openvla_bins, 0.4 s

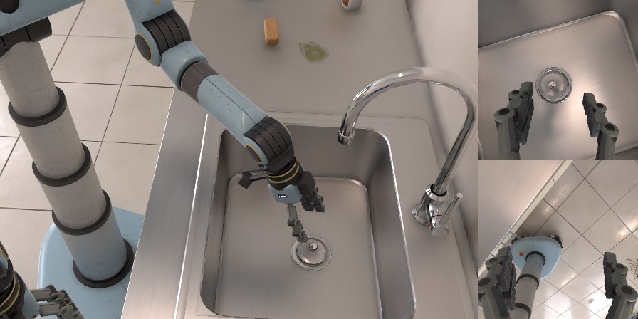R -291 257 702, 0 65 76, -76 50 -42, 104. L 142 130 1019, 39 71 58, -39 71 -59, 65. Camera 1726, 0 -65 -76

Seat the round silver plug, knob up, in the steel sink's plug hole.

128 128 128 128 128 128 255 114 100 96 127 129 129 178
